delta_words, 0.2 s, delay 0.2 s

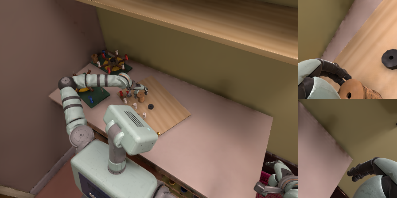R 360 587 126, 0 100 0, 53 0 85, 81, tips 13 -10 103, 18 89 104, 3 90 105. L -78 859 699, 0 100 0, -88 0 -48, 61, tips 12 -3 104, 21 -76 105, 6 -76 105. Base. Camera 919, -2 79 61, 100 3 0

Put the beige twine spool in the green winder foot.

R right 0 L right 0 close 13t500492500i499506500m499505500 B500500500
